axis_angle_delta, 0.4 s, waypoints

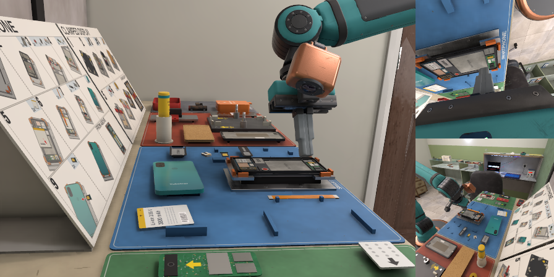R 524 87 59, -1 48 -88, -100 -1 0, 0. Camera 751 679 240, -9 -96 -26, -100 8 3

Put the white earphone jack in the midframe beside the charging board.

position: 0.2 -0.3 2.3; rotation: -0.01 0.09 -1.00 1.0
